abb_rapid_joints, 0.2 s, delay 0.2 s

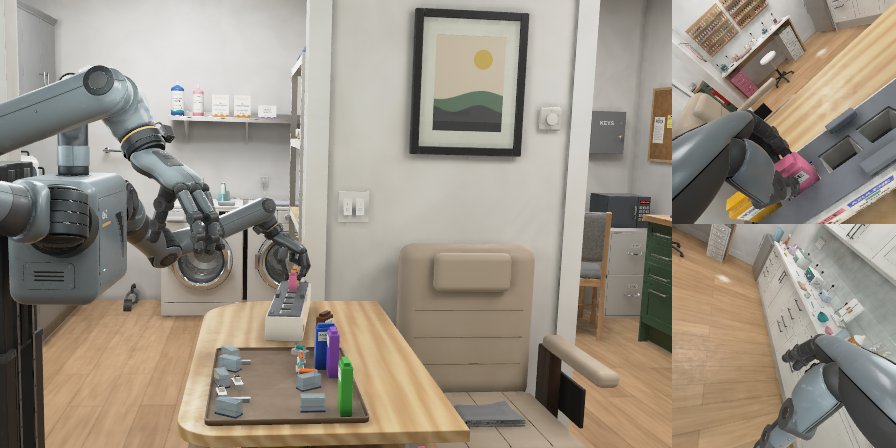R joints 93 145 -69 121 -81 81 -147, 348 -454 1260, 0 1 -100, 83 -56 0, 96, tips 17 -13 122, 29 106 123, 6 107 125, -18 107 121. L joints 11 54 28 73 63 -77 -32, 505 665 978, 3 -1 -100, -100 8 -4, 20, tips 17 -28 123, 25 -65 125, 6 -64 125, -14 -43 56. Torso joints 697. Base. Camera 520 -1507 1424, 5 99 -13, 100 -5 3
T_ROB_R: MoveAbsJ [93.5,145.1,-69.2,121.0,-81.0,80.8,-147.0], vmax, fine, tool0;
T_ROB_R: g_MoveTo 96.0;
T_ROB_R: Set_thumb [16.9,-12.7,121.9];
T_ROB_R: Set_index [29.1,106.0,123.5];
T_ROB_R: Set_middle [5.6,107.0,124.6];
T_ROB_R: Set_ring [-18.0,106.8,121.1];
T_ROB_L: MoveAbsJ [10.5,54.4,28.2,73.3,63.0,-77.3,-31.6], vmax, fine, tool0;
T_ROB_L: g_MoveTo 20.3;
T_ROB_L: Set_thumb [17.1,-27.7,123.5];
T_ROB_L: Set_index [25.1,-64.6,124.5];
T_ROB_L: Set_middle [5.6,-64.4,124.5];
T_ROB_L: Set_ring [-13.6,-42.9,56.1];
Set_torso [696.9];
Set_base [0.0,0.0,0.0];

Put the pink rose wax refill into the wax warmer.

T_ROB_R: MoveAbsJ [93.5,145.3,-69.3,120.8,-80.9,80.7,-147.2], vmax, fine, tool0;
T_ROB_R: Set_thumb [16.8,-12.7,121.9];
T_ROB_L: MoveAbsJ [9.3,54.7,29.2,80.2,62.4,-80.6,-25.6], vmax, fine, tool0;
T_ROB_L: g_MoveTo 30.4;
T_ROB_L: Set_thumb [17.0,-21.3,123.7];
T_ROB_L: Set_index [26.2,-70.7,124.6];
T_ROB_L: Set_middle [5.6,-71.5,124.7];
T_ROB_L: Set_ring [-13.6,-41.9,58.1];
Set_base [-0.2,0.0,0.0];
